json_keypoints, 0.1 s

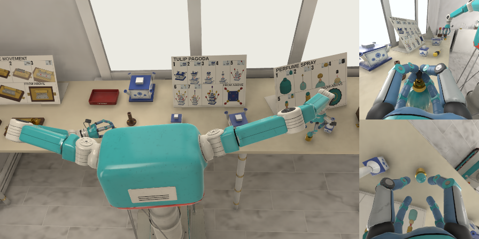R 271 -793 96, 2 1 -100, 18 98 1, 51, tips 0 -32 123, 32 0 123, 0 32 123, -32 0 123. L 352 239 124, 34 -94 -6, -65 -28 71, 13, tips 0 11 121, 10 0 120, 0 -16 123, -15 0 123. Base. Camera -752 -167 1431, 65 3 -76, -4 -100 -7
{"right": {"points": [269.1, -794.2, 216.4, 264.8, -828.1, 96.0, 277.6, -758.4, 96.8], "thumb": [0.0, -32.3, 123.1], "index": [32.0, 0.0, 123.1], "middle": [0.0, 32.0, 123.1], "ring": [-32.0, 0.0, 123.1]}, "left": {"points": [311.0, 351.8, 130.9, 340.9, 234.5, 135.5, 362.4, 243.7, 112.0], "thumb": [0.0, 11.1, 121.1], "index": [10.1, 0.0, 120.4], "middle": [0.0, -15.5, 122.7], "ring": [-15.4, 0.0, 122.5]}, "base": [0.0, 0.0, 0.000]}

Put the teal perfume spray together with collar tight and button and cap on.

{"right": {"points": [269.3, -794.1, 216.5, 264.9, -828.1, 96.2, 277.8, -758.1, 96.9], "index": [32.6, 0.0, 123.3], "middle": [0.0, 32.6, 123.3], "ring": [-32.6, 0.0, 123.3]}, "left": {"points": [311.4, 351.7, 128.6, 345.6, 236.2, 128.6, 358.6, 241.8, 114.4], "thumb": [0.0, 7.6, 118.9], "index": [3.7, 0.0, 117.0], "middle": [0.0, -3.2, 116.9], "ring": [-3.5, 0.0, 116.6]}, "base": [-0.1, 0.0, 0.000]}
